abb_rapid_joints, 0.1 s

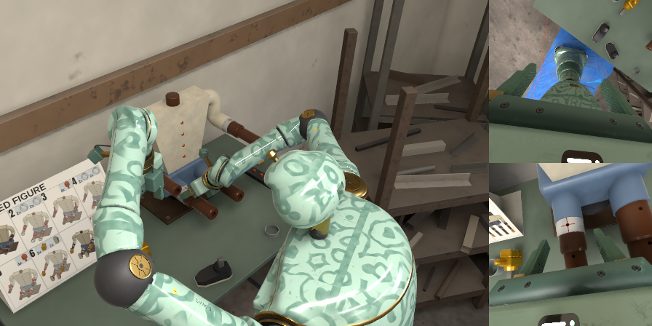R joints 101 63 -120 109 55 -65 -71, 550 -381 152, 64 -21 -74, -33 -94 -3, 76. L joints 139 21 -96 83 -97 131 -162, 404 83 512, 0 0 -100, 0 -100 0, 110. Torso joints 391. Base. Camera -101 740 1268, 31 -73 -61, -91 -41 2
T_ROB_R: MoveAbsJ [100.9,62.8,-120.1,109.0,54.6,-65.1,-71.1], vmax, fine, tool0;
T_ROB_R: g_MoveTo 76.2;
T_ROB_L: MoveAbsJ [138.9,20.5,-96.1,83.1,-97.4,131.2,-162.3], vmax, fine, tool0;
T_ROB_L: g_MoveTo 110.0;
Set_torso [390.6];
Set_base [0.0,0.0,0.0];

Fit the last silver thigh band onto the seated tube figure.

T_ROB_R: MoveAbsJ [101.0,63.7,-119.6,110.8,54.6,-65.9,-68.9], vmax, fine, tool0;
